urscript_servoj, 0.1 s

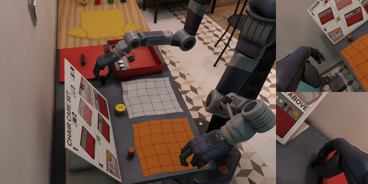R joints -1 16 -11 82 -2 -49 7, 589 -116 829, 22 2 -97, 97 12 22, 22, tips 15 25 124, 24 64 126, 6 60 126, -10 41 66, -21 39 59. L joints 35 24 34 108 28 -108 -56, 355 474 951, 11 0 -99, -99 0 -11, 46, tips 15 -16 125, 24 -77 126, 7 -77 125, -10 -40 66, -21 -39 60. Torso joints 615. Base. Camera 631 851 1633, -16 -71 -69, -98 20 3
servoj([-0.0196, 0.2866, -0.1901, 1.4393, -0.0392, -0.8517, 0.1167]) # right
rq_move(197) # right
set_thumb([0.015, 0.025, 0.124]) # right
set_index([0.024, 0.064, 0.126]) # right
set_middle([0.006, 0.060, 0.126]) # right
set_ring([-0.010, 0.041, 0.066]) # right
set_little([-0.021, 0.039, 0.059]) # right
servoj([0.6152, 0.4102, 0.5992, 1.8769, 0.4922, -1.8797, -0.9726]) # left
rq_move(134) # left
set_thumb([0.015, -0.016, 0.125]) # left
set_index([0.024, -0.077, 0.126]) # left
set_middle([0.007, -0.077, 0.125]) # left
set_ring([-0.010, -0.040, 0.066]) # left
set_little([-0.021, -0.039, 0.060]) # left
set_torso([0.615])
set_base([0.000, 0.000, 0.0000])

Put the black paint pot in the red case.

servoj([0.0314, 0.3151, -0.2363, 1.5441, -0.0127, -0.9814, 0.1075]) # right
rq_move(243) # right
set_thumb([0.016, 0.038, 0.123]) # right
set_index([0.023, 0.058, 0.125]) # right
set_middle([0.006, 0.058, 0.124]) # right
set_ring([-0.010, 0.041, 0.064]) # right
set_little([-0.021, 0.040, 0.058]) # right
servoj([0.6154, 0.4107, 0.5992, 1.8777, 0.4923, -1.8808, -0.9723]) # left
rq_move(133) # left
set_base([0.000, 0.000, -0.0001])
